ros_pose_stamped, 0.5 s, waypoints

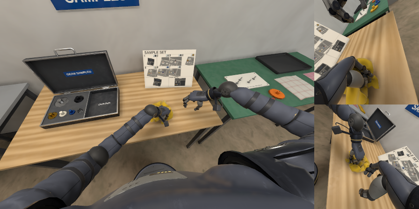R 427 -294 153, 2 3 -100, 63 77 4, 45, tips 15 17 125, 24 76 125, 6 76 125, -10 40 66, -21 39 60. L 455 -144 16, 0 0 -100, -51 86 0, 0, tips 14 -38 125, 25 -47 125, 6 -52 125, -10 -40 60, -21 -40 54. Base. Head -13 54. Camera 120 -16 682, 57 -13 -81, -22 -98 0
right_pose: {position: {x: 0.4271, y: -0.2943, z: 0.1532}, orientation: {x: 0.336, y: 0.942, z: 0.018, w: 0.006}}
right_gripper: {position: 0.0447}
right_thumb: {thumb_x: 0.0151, thumb_y: 0.0167, thumb_z: 0.1246}
right_index: {index_x: 0.0238, index_y: 0.0764, index_z: 0.1253}
right_middle: {middle_x: 0.0063, middle_y: 0.0764, middle_z: 0.1254}
right_ring: {ring_x: -0.0098, ring_y: 0.0401, ring_z: 0.0661}
right_little: {little_x: -0.0215, little_y: 0.0389, little_z: 0.0600}
left_pose: {position: {x: 0.4547, y: -0.1440, z: 0.0158}, orientation: {x: -0.263, y: 0.965, z: 0.000, w: 0.001}}
left_gripper: {position: 0.0000}
left_thumb: {thumb_x: 0.0136, thumb_y: -0.0382, thumb_z: 0.1254}
left_index: {index_x: 0.0254, index_y: -0.0474, index_z: 0.1248}
left_middle: {middle_x: 0.0062, middle_y: -0.0517, middle_z: 0.1249}
left_ring: {ring_x: -0.0096, ring_y: -0.0402, ring_z: 0.0595}
left_little: {little_x: -0.0209, little_y: -0.0397, little_z: 0.0541}
base: {forward: 0.0000, left: 0.0000, turn_left: 0.000}
head: {pan: -0.219, tilt: 0.950}

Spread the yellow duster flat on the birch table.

right_pose: {position: {x: 0.4276, y: -0.2943, z: 0.1530}, orientation: {x: 0.336, y: 0.942, z: 0.018, w: 0.006}}
right_gripper: {position: 0.0450}
right_thumb: {thumb_x: 0.0152, thumb_y: 0.0162, thumb_z: 0.1245}
right_index: {index_x: 0.0245, index_y: 0.0764, index_z: 0.1252}
right_middle: {middle_x: 0.0062, middle_y: 0.0772, middle_z: 0.1253}
right_ring: {ring_x: -0.0099, ring_y: 0.0400, ring_z: 0.0660}
right_little: {little_x: -0.0213, little_y: 0.0389, little_z: 0.0600}
left_pose: {position: {x: 0.4553, y: -0.1431, z: 0.0136}, orientation: {x: -0.264, y: 0.965, z: 0.001, w: 0.001}}
left_thumb: {thumb_x: 0.0178, thumb_y: -0.0641, thumb_z: 0.1144}
left_index: {index_x: 0.0204, index_y: -0.0376, index_z: 0.1205}
left_middle: {middle_x: 0.0053, middle_y: -0.0417, middle_z: 0.1199}
left_ring: {ring_x: -0.0102, ring_y: -0.0428, ring_z: 0.0553}
left_little: {little_x: -0.0211, little_y: -0.0409, little_z: 0.0516}
